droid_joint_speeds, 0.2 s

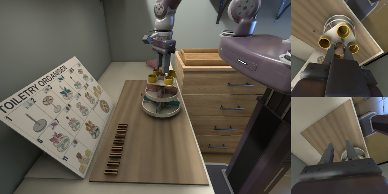R joints 20 27 20 110 0 24 -92, 390 -309 209, -1 0 -100, -95 30 1, 40. L joints -39 28 29 85 0 38 -110, 391 -74 222, 0 0 -100, -52 85 1, 32. Torso joints 868. Base. Camera 437 529 449, 5 -85 -52, -100 -4 -2

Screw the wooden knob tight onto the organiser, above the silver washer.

[0.00, 0.00, 0.00, 0.00, 0.00, 0.00, 0.00, 0.58, -0.01, -0.03, 0.02, 0.03, 0.00, -0.06, 0.03, 0.25, 0.000, 0.000, 0.000, 0.00]
